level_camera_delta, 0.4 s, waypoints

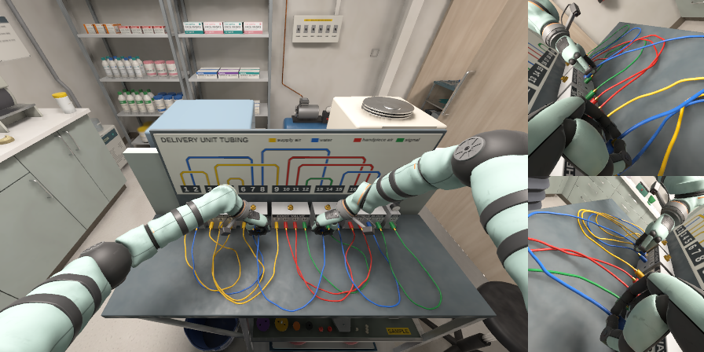R 196 578 384, 0 100 -1, -99 0 11, 0, tips 15 31 90, 16 45 92, 6 37 53. L -18 581 384, 0 100 -1, -99 0 -11, 0, tips 15 -31 90, 16 -45 92, 5 -37 53. Base. Head 0 38. Camera 641, 0 64 77, 100 0 0

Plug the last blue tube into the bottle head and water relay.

R501517509501494500500t501504498i501495498m500500500 L514515508500506500501t501495498i502505497m500500500 B500500500 E500499
